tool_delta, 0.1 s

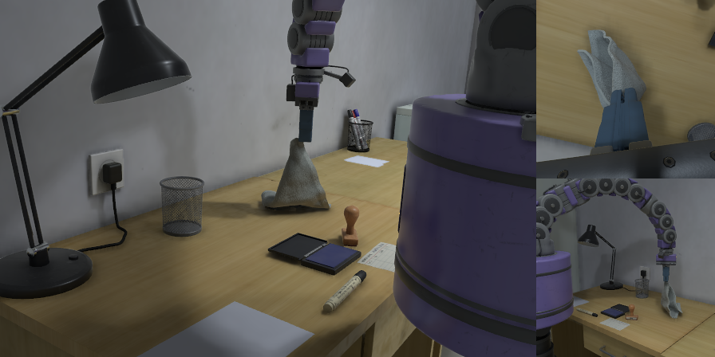R 94 236 1227, 1 100 0, -12 1 -99, 2. Camera 1172, 1 27 96, 100 -4 0

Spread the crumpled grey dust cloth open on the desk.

R491530532499500503498
